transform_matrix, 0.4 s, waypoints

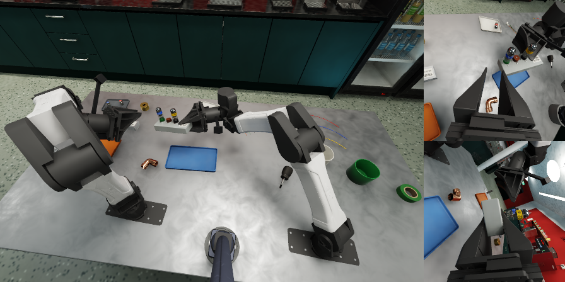R 325 195 1004, -37 93 -4, 22 14 97, 24. L 322 353 1047, 58 -57 -58, -54 -81 25, 28. Camera -86 13 1488, 60 11 -79, 18 -98 0
right matrix: -0.901 0.224 -0.371 0.325 -0.348 0.135 0.928 0.195 0.258 0.965 -0.044 1.004; gripper: 0.024
left matrix: 0.611 -0.535 0.583 0.322 -0.164 -0.806 -0.569 0.353 0.775 0.252 -0.580 1.047; gripper: 0.028

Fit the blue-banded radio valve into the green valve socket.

right matrix: -0.947 0.191 -0.260 0.348 -0.228 0.173 0.958 0.124 0.228 0.966 -0.120 0.991; gripper: 0.014
left matrix: 0.523 -0.699 0.487 0.347 -0.412 -0.708 -0.574 0.346 0.746 0.099 -0.658 1.011; gripper: 0.075
